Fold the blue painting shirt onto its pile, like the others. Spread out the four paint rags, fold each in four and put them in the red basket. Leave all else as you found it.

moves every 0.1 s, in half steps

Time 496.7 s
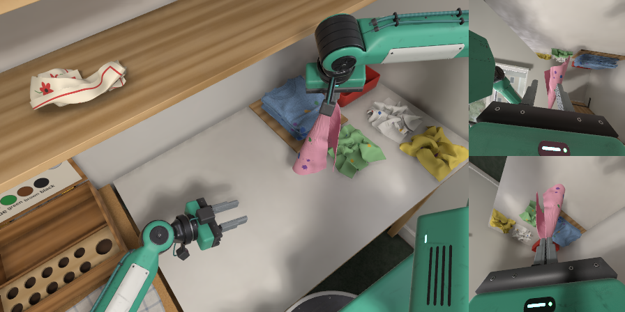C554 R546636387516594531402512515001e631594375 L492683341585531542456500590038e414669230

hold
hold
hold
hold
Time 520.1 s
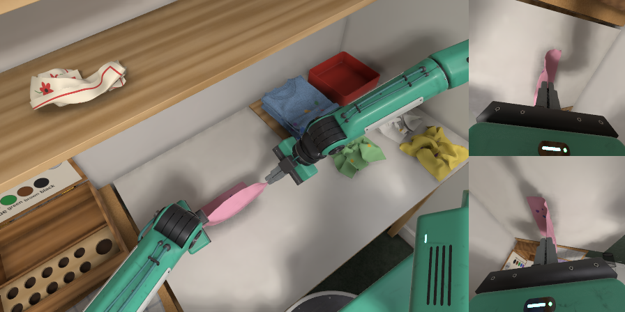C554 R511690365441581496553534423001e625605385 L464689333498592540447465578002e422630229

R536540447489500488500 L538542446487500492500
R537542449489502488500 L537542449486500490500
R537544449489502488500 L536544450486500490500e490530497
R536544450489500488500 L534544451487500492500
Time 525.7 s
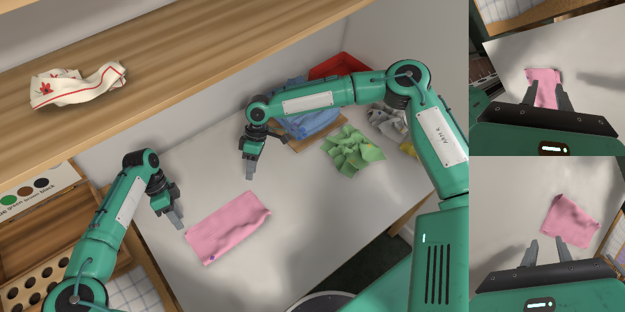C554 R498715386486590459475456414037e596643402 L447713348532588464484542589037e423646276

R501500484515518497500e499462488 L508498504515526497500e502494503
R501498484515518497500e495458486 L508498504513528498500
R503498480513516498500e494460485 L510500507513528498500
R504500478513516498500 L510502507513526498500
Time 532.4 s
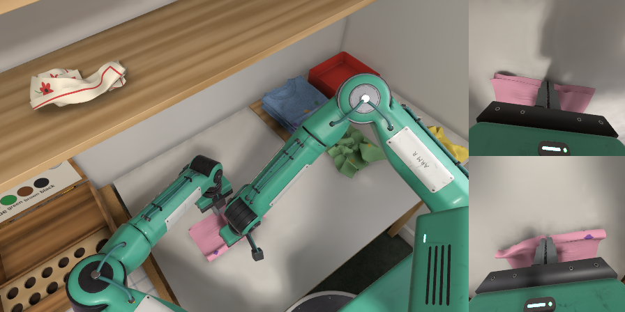C554 R486731343489598514420500441002e558622372 L472730364505600494581500559003e427652288

R503468500 L502466499
R503456500 L504454499
R503450498 L504448499
R503446498 L502446499
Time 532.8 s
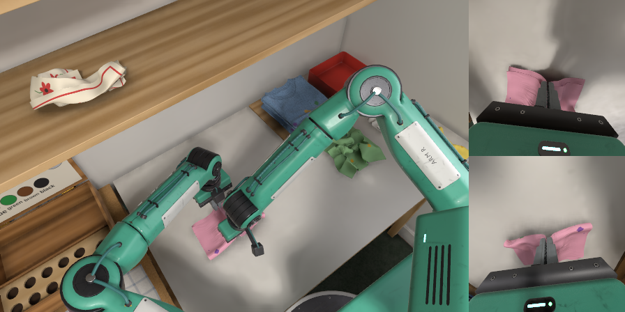C554 R486721343489598514420500441002e562618373 L472720364505600494581500559003e427649287

R503446500e522474497 L502444499e505470497
R502444499 L502444499e508468497
R502444499 L502444499
R500444497 L502444499
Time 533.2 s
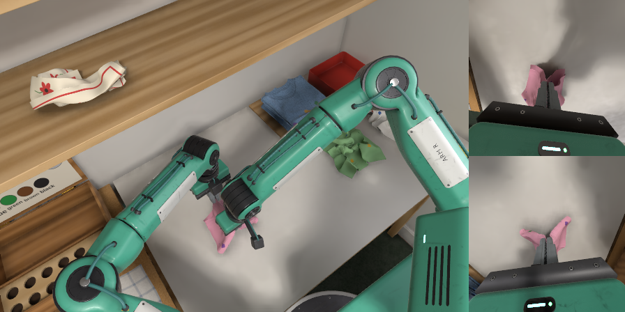C554 R486708343489598514419500441002e567613372 L472708364505600494581500559003e427643285

R498446497 L499446498
R498446494 L498446497
R495450493e509482491 L495448493e504474492
R493454493e504482488 L493454493e503476490
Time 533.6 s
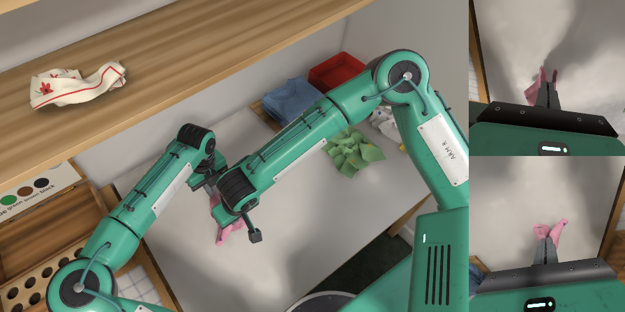C554 R485697342489598514419500441002e570609371 L471696363505600494581500559003e428638283

R493466493 L491464491e501484492
R495478493 L493478493e501492494
R498488497 L498488497
hold
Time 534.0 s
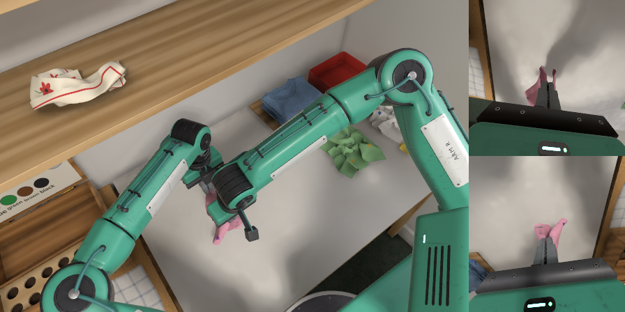C554 R483692341489598514419500441002e570607369 L469692362505600494581500559003e428636281

hold
hold
hold
hold
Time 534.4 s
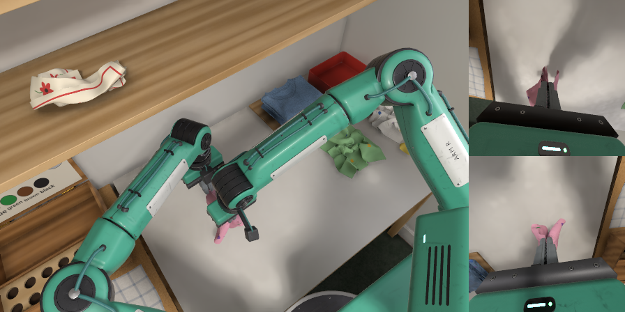C554 R483692341489598514419500441002e570607369 L469692362505600494581500559003e428635281

hold
R510508503 L508508504498500501500
R516518508498500501500 L516516508497500502500
R526526516496500505500 L526526516496500505500
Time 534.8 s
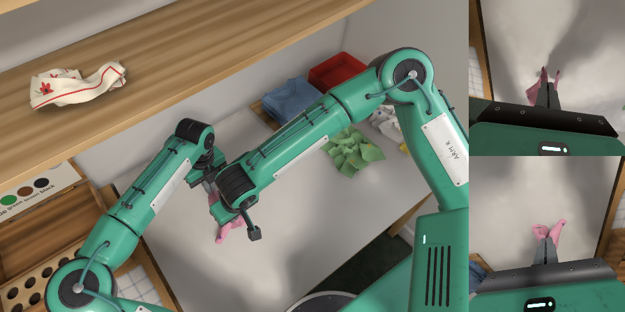C554 R485695342489599513419499441002e571607370 L471694363504600492581502559003e429636283

R533530523495500506500 L533530523496500508500
R542530524495500506500 L540530526496500508500e529498551
R544528528496500508500 L544530528496500508500e534498555
R547526528496500508500 L545526529496500508500e538500557
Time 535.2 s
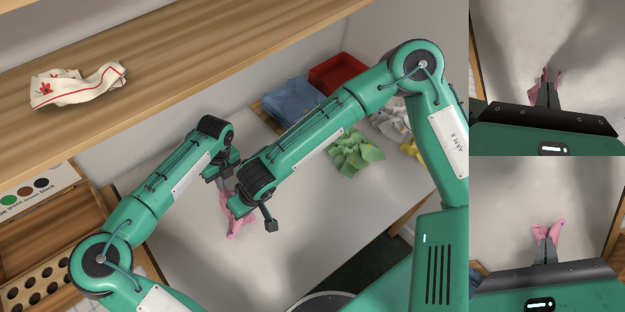C554 R494701348483598510420492441002e579609378 L479700369498599489580508559003e434636293

R548524530495500506500 L548524530496500508500e539506558
R549520531495500506500 L549520531496500508500e542502556
R549518531495500506500 L549518531496500505500e545502556
R551516530495500506500 L549516531496500505500e545506554
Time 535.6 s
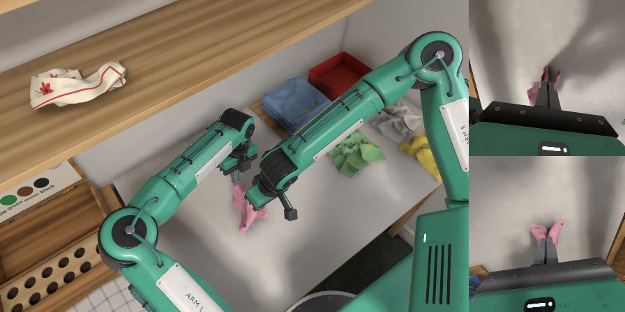C554 R504705355479598506420486441002e591611385 L489704376494599485580514559003e443637305

R549514531496500505500 L549514531496500505500e549504551
R549514531496500505500 L550514533497500507500
R549516531496500505500e563512524 L550514533497500507500
R549518531496500505500e564514521 L549518531496500505500
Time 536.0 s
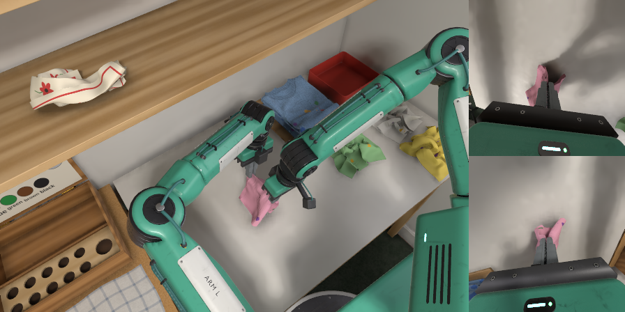C554 R513708362475597503421482441002e605614391 L499707382490598482579519558003e453638315

R548520530496500505500e564520521 L546520531496500505500
R547524528496500505500e565526523 L545524529497500507500
R545526529495500506500e563528519 L545524529497500507500
R544528528495500506500e563530519 L544526528497500507500
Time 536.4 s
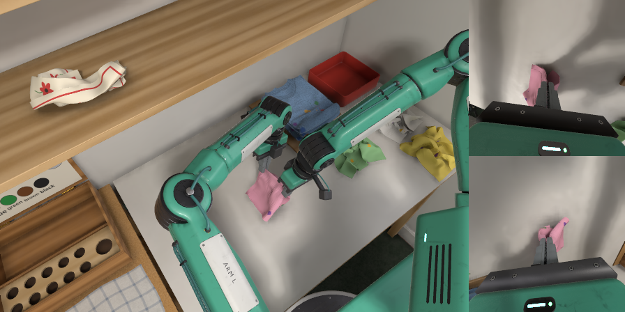C554 R523712368471596500422476442002e618619395 L509711389486597479578524558003e465641325

R544528528496500505500 L544528528497500507500
R543530526496500505500 L541532527495500506500
R540534526495500506500e564554518 L540534526495500506500
R537538525496500508500e568568520 L540538526496500508500
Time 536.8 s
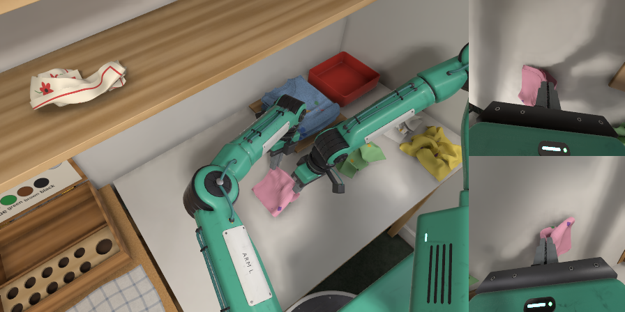C554 R533720376466594496423470443002e632627398 L519719396481595475577530557003e477647333

R536538523496502508500e566564514 L537538525496500508500
R534536520495502506500e561562511 L532538521497500507500
R530534518495500506500e556562507 L529534516497500507500
R522530514496500505500e544546503 L522528514497500507500
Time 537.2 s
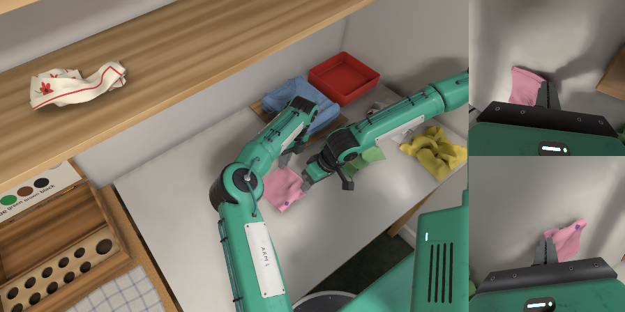C554 R540727380461592493425464445002e645641401 L526726401476593472575536556003e490654338

R516524508498500504500 L516522508
R507512503 L507512503
R502504499 L502504499500500500500
hold
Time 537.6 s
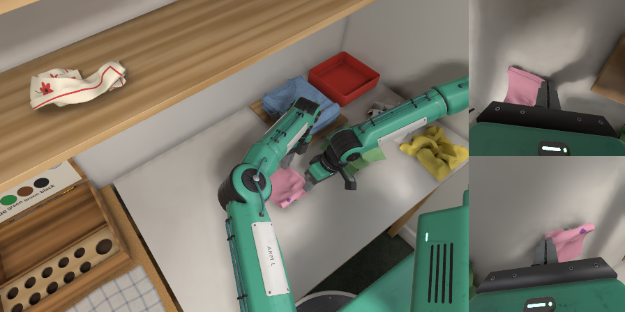C554 R542729381460591492425463445002e649644401 L528729402475592471574537555003e495657339

hold
hold
L498500497
R498500497
hold
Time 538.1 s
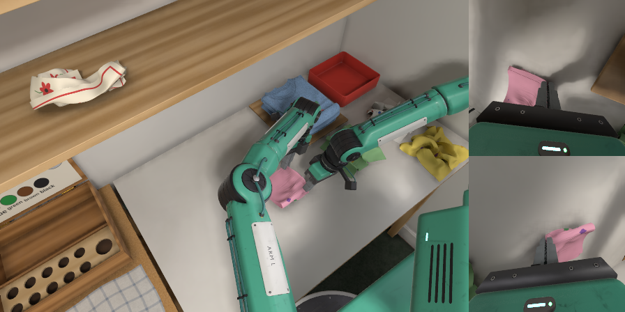C554 R542729381460591492425463445002e649644401 L528729402475592471574537555003e495657339

R498502497
hold
hold
hold
R497492495502500496500 L495492496500500497500
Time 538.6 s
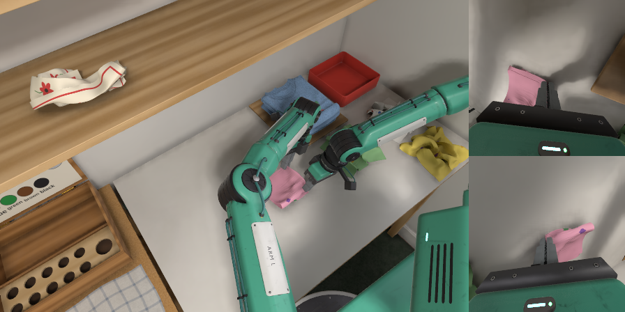C554 R542729381460592492425463445002e649644401 L528728402475593471575537555003e495657339

R491480491505500494500 L491480494504500495500
R486468488507500490500 L487466489507500490500
R485456486510500486500 L485456486512500486500e447460481
R486448488513500484500 L486448488513500484500e445456475
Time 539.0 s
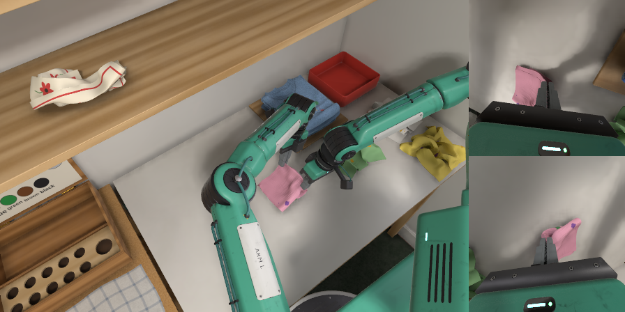C554 R539721380468595498422473443002e642638401 L525721400483596478577528557003e486651336

R490442490513500484500 L489442491512500482500e451460476
R494440492511498485500 L493438493511500485500
R495438493510500486500 L495438493510500486500
R497440495510500486500e475448478 L497438495510500486500
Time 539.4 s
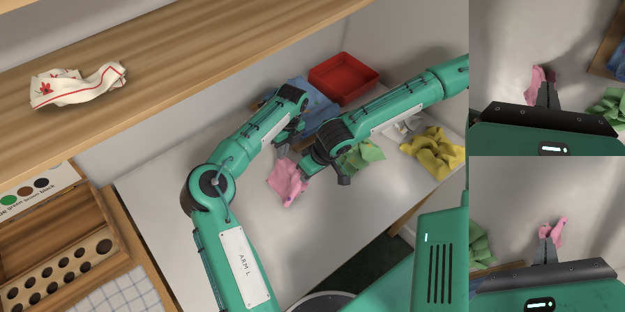C554 R538708378479598506420486441002e636627398 L524707399494599485580514559003e476643331

R500440497511500485500 L498438497510500486500
R506442501511500485500 L504442499511500485500
R511448505511500485500 L511448505511500485500e481482484
R512460506510500486500 L513460508511500487500e490484490
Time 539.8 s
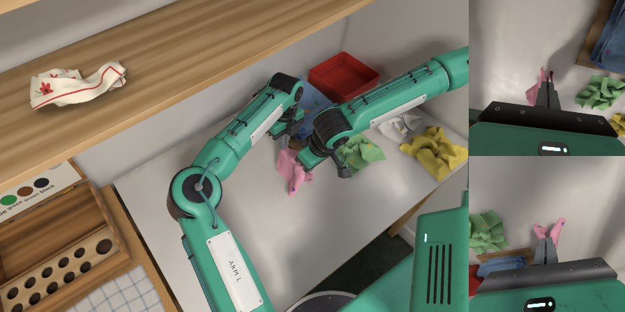C554 R539697379488598513420498441002e632617393 L525696400503600492580502559003e470639327

R512472506507500490500 L512472506509500491500e497490495
R507486503 L507486503504500495500e500500500
Le503500500
hold
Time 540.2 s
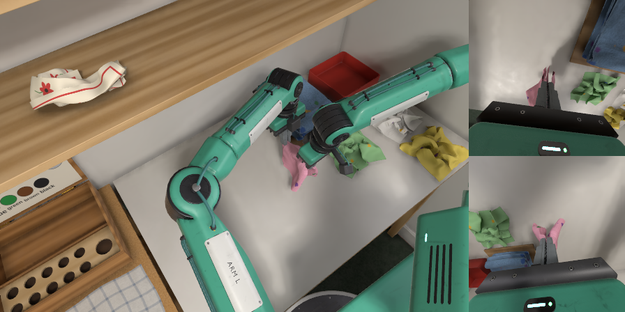C554 R540693380492598516420503441002e632614391 L526692401507600495580497559003e470637326

hold
hold
hold
L498502497
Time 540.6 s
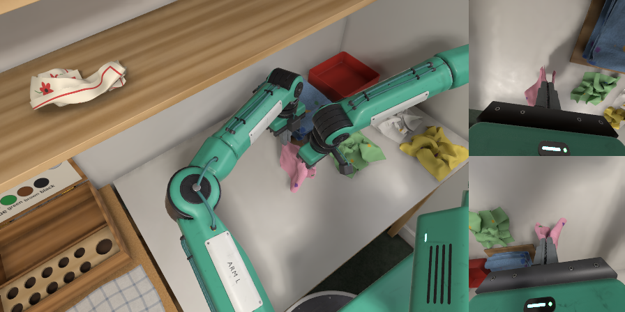C554 R540693380492598516420503441002e632614391 L526692401507600495580497559003e470637326

L497502495
hold
hold
hold
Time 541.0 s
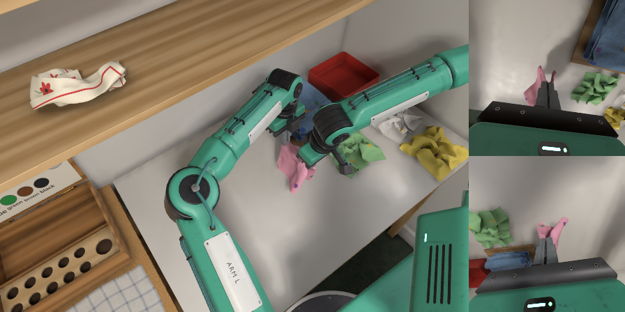C554 R540693380492598516420503441002e632615391 L526692401507600495580497559003e469637326

hold
hold
hold
hold
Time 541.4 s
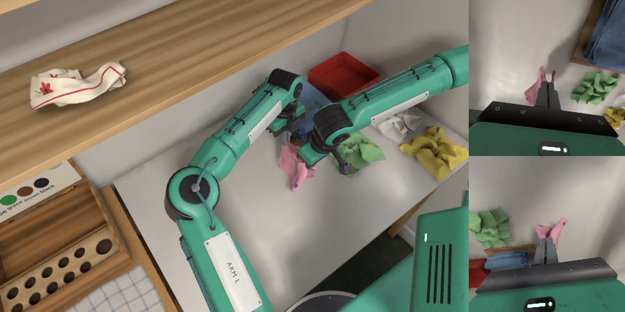C554 R540693380492598516420503441002e632615391 L526692401507600495580497559003e469637326

hold
hold
hold
hold
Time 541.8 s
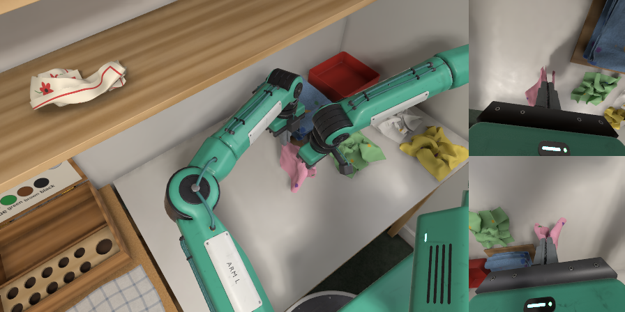C554 R540693380492598516420503441002e632615391 L526692401507600495580497559003e469637326

hold
hold
hold
hold
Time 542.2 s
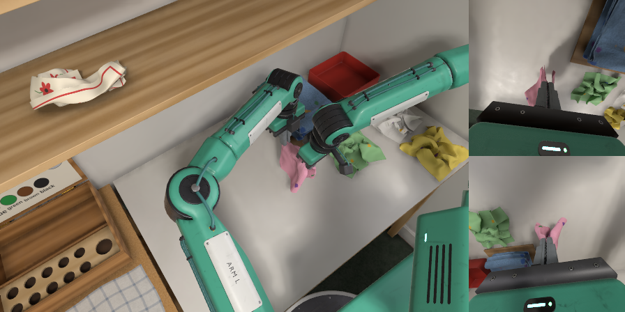C554 R540693380492598516420503441002e632615391 L526692401507600495580497559003e469637326

hold
hold
hold
hold
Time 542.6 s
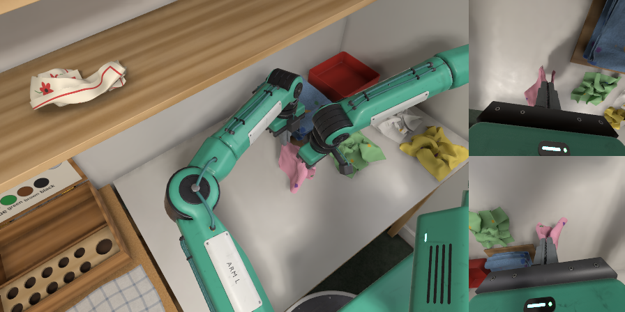C554 R540693380492598516420503441002e632615391 L526692401507600495580497559003e469637326

hold
hold
hold
hold
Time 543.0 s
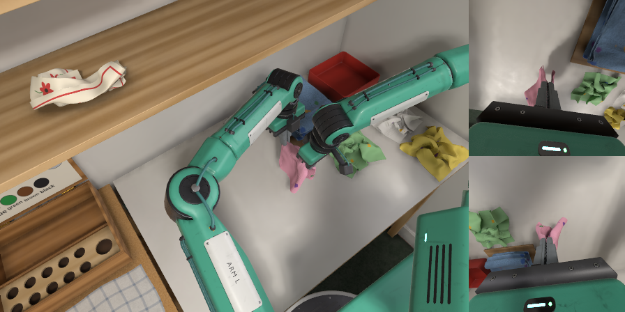C554 R540693380492598516420503441002e632615391 L526692401507600495580497559003e469637326

hold
hold
hold
R497512495502500496500 L497510495503500498500
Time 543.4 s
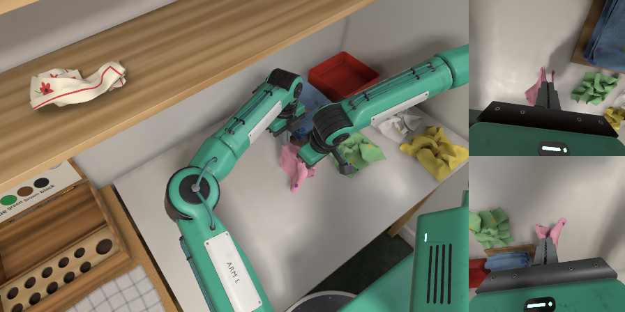C554 R540693380492598516420503441002e632615391 L526693401508600495580497559003e469637326

R493522493505500494500 L493522493505500494500
R485532489507500490500 L484532487507500490500
R477536482509500489500 L477536482508500487500
R468534476511500487500e417484493 L468534476511500487500e442520470
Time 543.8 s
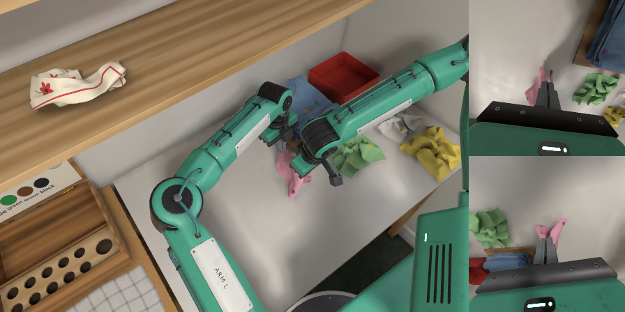C554 R536700378500598521420513441002e622613391 L522699398515599501580488559003e461641323

R462528471509500489500e409484486 L460530472511500487500e439518462
R457522467507500490500 L455522468509500489500e440518459
R456518465506500491500 L454518466506500491500e443520457
R454514466504500492500 L453512465504500492500e448516458
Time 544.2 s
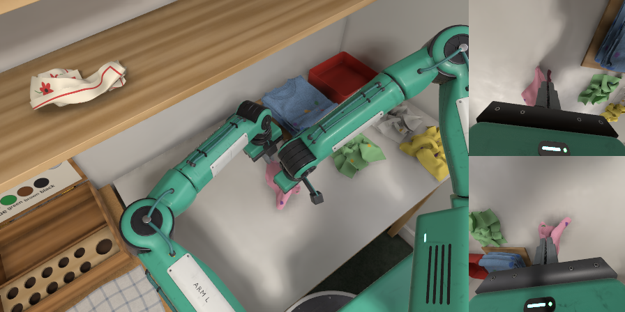C554 R527704371507596527421522442002e603611388 L513704392522597506579478558003e448645314

R454510466505500494500 L453510465504500495500e453512457
R454508466504500495500 L453510465504500495500e454514456
R453510465504500495500 L453510465504500495500e458510454
R453512465 L454512466504500495500
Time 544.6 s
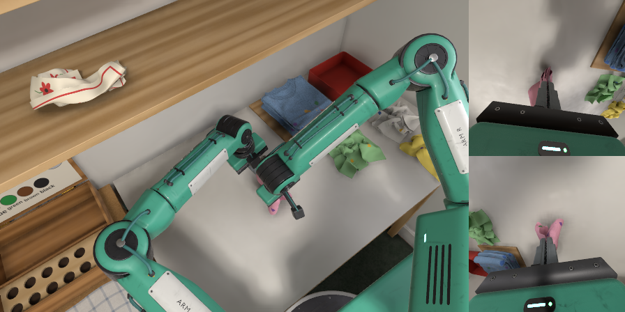C554 R517706364511595529423527443002e587611383 L502706385526596509578473557003e438647303

R454514466503500498500 L454514466
R455518468503500498500 L454518466502500496500
R455520468502500496500 L455520468
R455522468502500496500 L455522468503500498500e470512455
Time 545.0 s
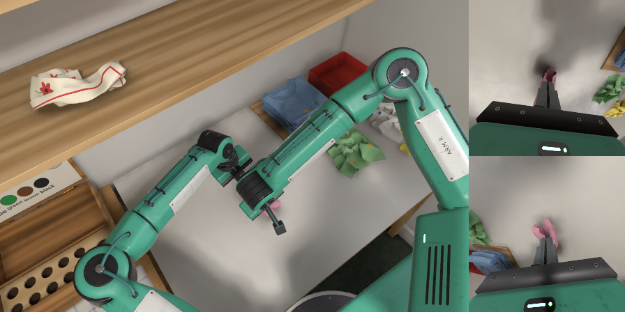C554 R506710357514594531423530443002e574614378 L492709378529595511577471557003e430652293

R458524468 L458524468
R458528468e447518474 L458526468502500499500
R459530470 L459528470
R462532471502500499500 L459532470
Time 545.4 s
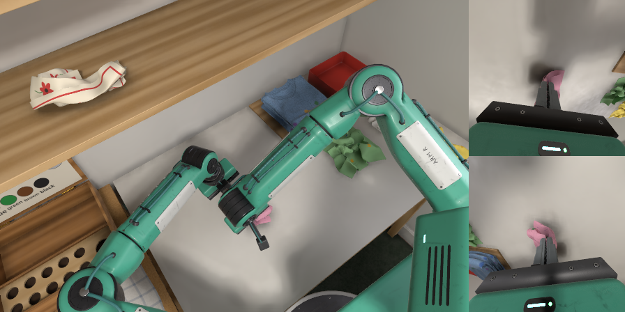C554 R497716351515594532423531444002e562618373 L483715371529595512577469556003e424655284

R463534472 L460536472
R463536472 L463538472
R464538474 L464538474
R468538476 L467538474500500497500e487516468
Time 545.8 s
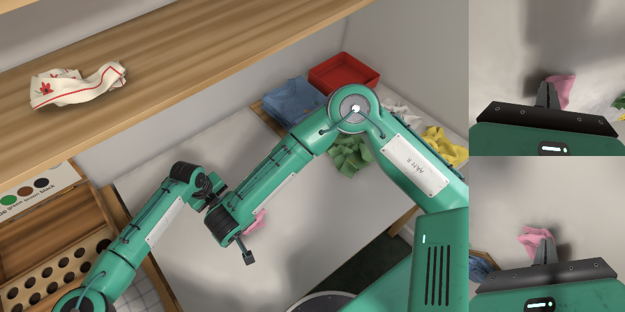C554 R489723345515593532424532444002e552625368 L474723366530595512577469556003e420660276

R471536479502500499500e462542485 L471536476
R478530483e472542495 L478528483502500499500
R486522488e485534503 L486520490
R495512493e492520503 L495512493
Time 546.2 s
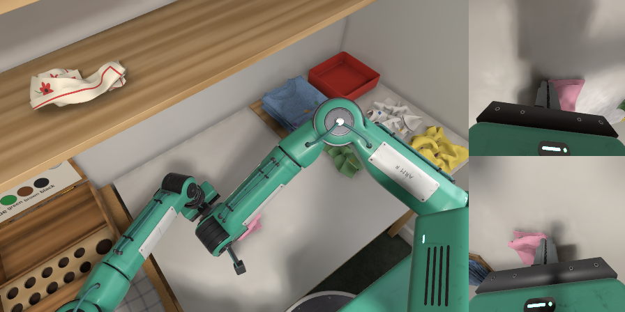C554 R484729342516593533424533444002e546633366 L470728363531594513576467556003e418662271

R500504497
hold
hold
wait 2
R504500502
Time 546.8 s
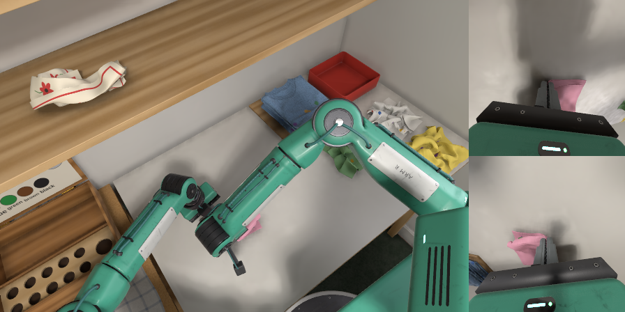C554 R484729342516593533424533444002e546634366 L469728362531594512576468556003e418662270

R506500501
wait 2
R503502500
hold
R502500499500500500514 L500502500500500500513
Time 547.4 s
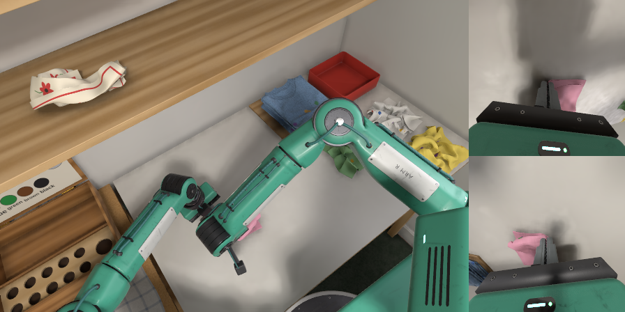C554 R484729342516593533424533444002e546634367 L469728362531594512576468556003e418662270

R498498497e498512504 L496500498
R494496495500500500518e496516505 L493498493500500500526
R491496491 L489494491
R491494491500500500503 L490492490
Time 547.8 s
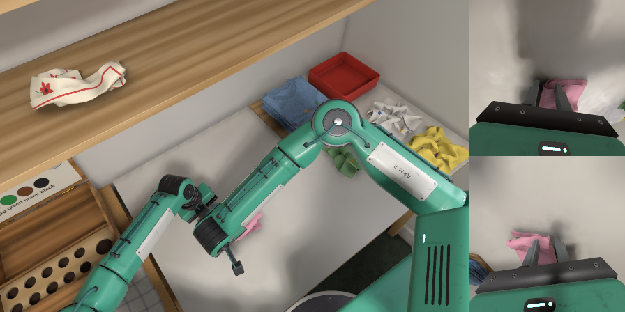C554 R483728341516593533424533444032e546636367 L467728361531594512576467556032e417662268

R495492493 L494492492500500500503
R498486497 L497486495
R499474498 L496476498
R500462497501500502503 L496462498501500502503
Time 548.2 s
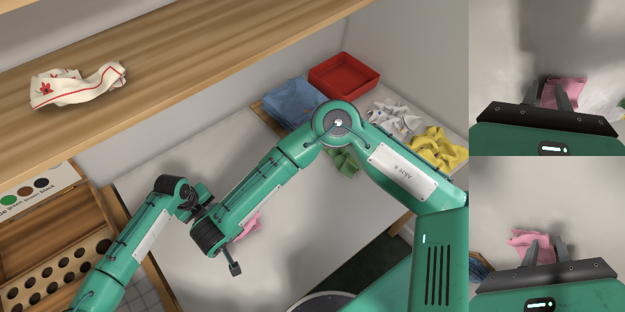C554 R482725340516593533424533444035e546634366 L466724360531594512576467556035e417661267

R500452497 L493448497
R502458499498500501500 L485444493496496501500
R501476502492500503500 L473448490486486498500
R500490503487502506500 L462456488478478496500e504474502
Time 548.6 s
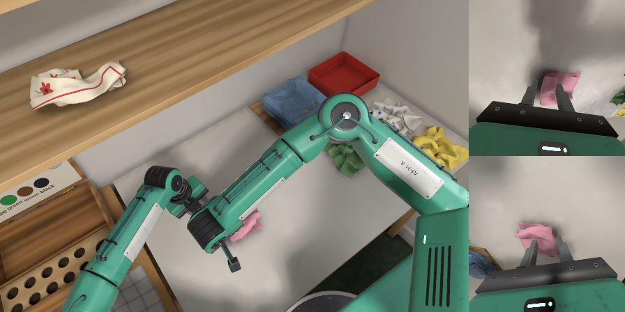C554 R481716340514594531423530443038e548631367 L462713359531595510573469561038e417657265

R499498506487504509500 L451462483473476497500e505472504
R499498508487504509500 L445464480474476498500e503476498
R498498511487502506500 L439466477476476497500e502482496
R498500511487502506500 L443470474476476497500
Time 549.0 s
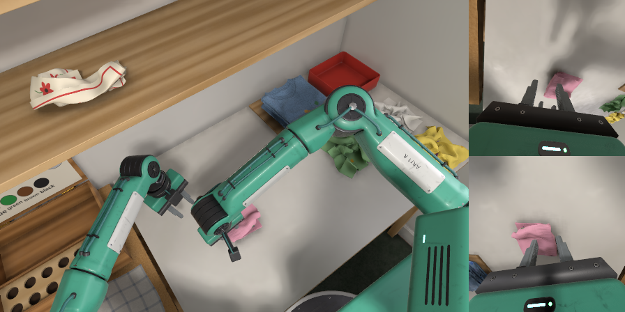C554 R481716342510597521421520443038e553632373 L450705355533594498560481578038e417652264

R498502511489502508500e519508523 L449472473478474496500
R499502513489502508500e517506520 L459472470481474494500
R498502511489502505500 L467472464486472490500
R498502511491502504500 L474472460488472486500
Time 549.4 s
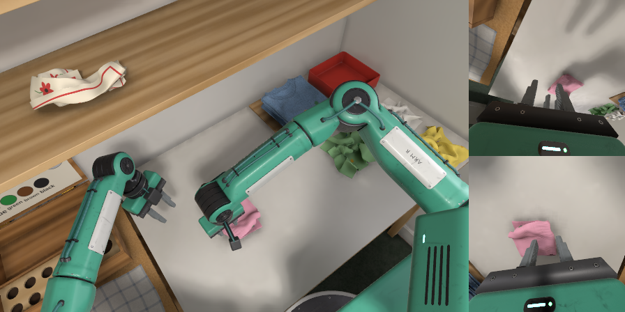C554 R480716344505599514419512443038e557634378 L441700350537592492545489589038e417651259

R496502512491502504500 L479472456490472485500
R496504515491502504500 L485474452490470485500
R499506516491500504500 L490474448490470485500
R498506514492500503500 L495476445490472485500e497500443
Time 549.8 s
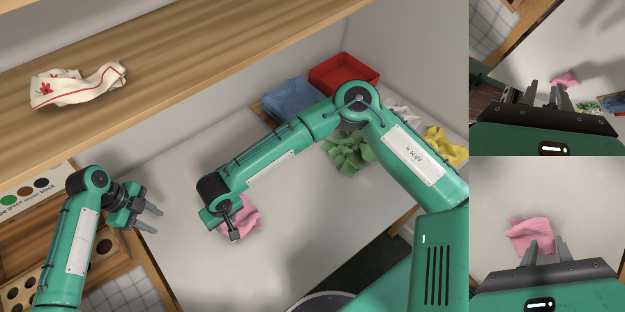C554 R478717347503600506418505443038e560637382 L436693338550586495521493598038e415652248

R496506515492502503500 L497480443489472488500
R496506512493502505500 L500484448490476490500
R500506510495500503500 L501488460494482492500
R500504507497500502500 L504492475497490495500
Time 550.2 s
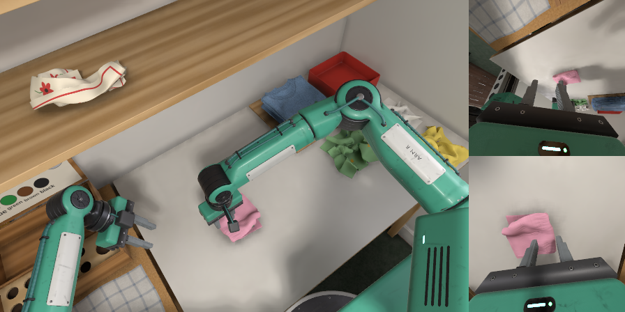C554 R477718350500600501418501443038e562640384 L435689328557582499503499600038e415653236

L504498488498496497500
R503500500 L503500498
hold
hold
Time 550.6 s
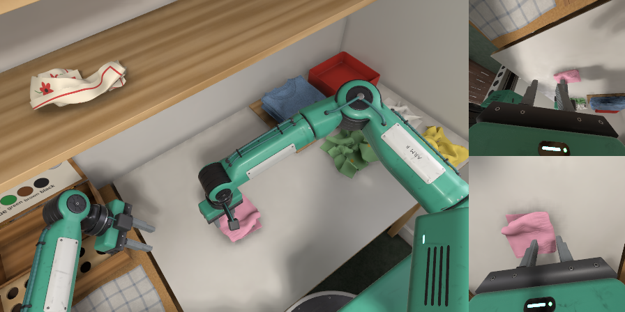C554 R477718351500600500418500443038e562640385 L435689327559581500501500600038e415653234

hold
hold
L506500501
hold
hold
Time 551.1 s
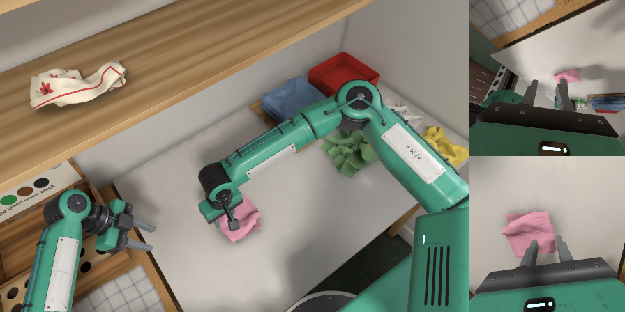C554 R477718351500600500418500443038e562640385 L436689327559581500501500600038e415653235

hold
R502508499502500499503
R500514497500500497500
R498524497502500496500
R499530498504500495500
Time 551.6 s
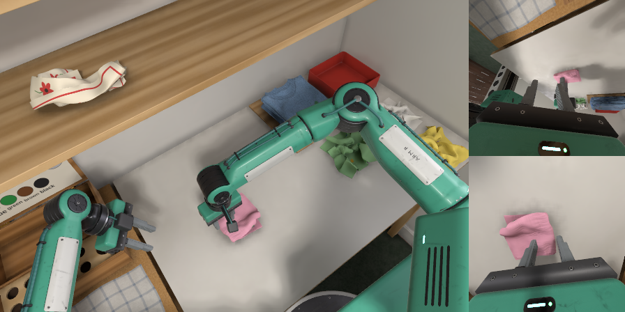C554 R477720350501600501418501443041e560642384 L436689327559581500501500600038e415653235

R500536497504500495500
R502536499e484512492
R503536500 L504500499
R503532500
